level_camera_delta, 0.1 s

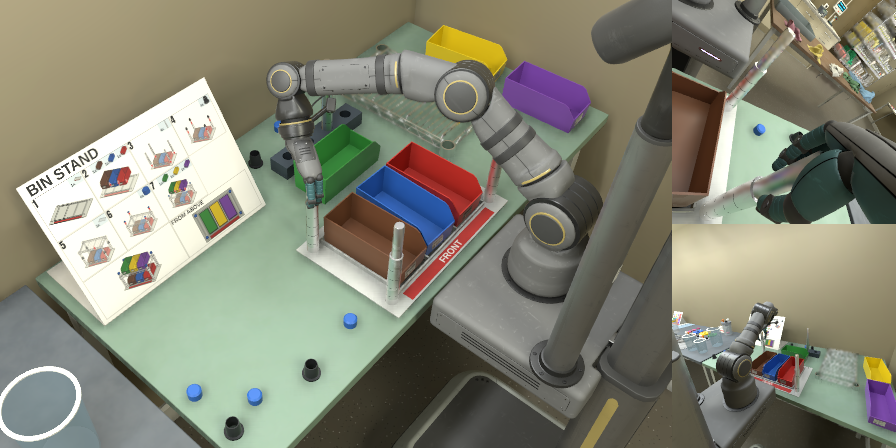R -40 977 955, -1 100 0, 27 1 -96, 25, tips 13 20 104, 18 58 106, 3 59 105. Base. Camera 1146, 1 74 67, 100 -1 0

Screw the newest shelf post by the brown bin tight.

R500501500500465499501t500500500i500500500 B500500500
